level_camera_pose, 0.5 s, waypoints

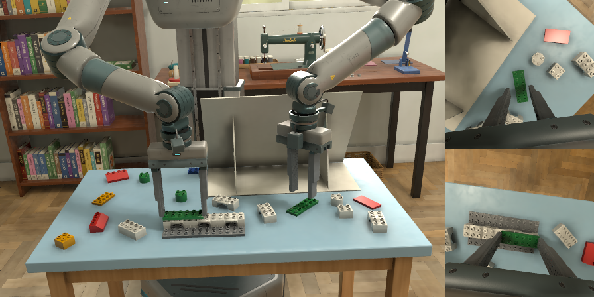R -118 509 939, 0 100 0, -100 0 2, 89. L 177 506 1015, 0 100 0, 71 0 -70, 45. Base. Camera 557, -2 36 93, 100 5 0
R471627485500600500400500502089 L544627504500600500571500430045 B500500500

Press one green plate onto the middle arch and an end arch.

R470632485500600500400500502079 L544626504
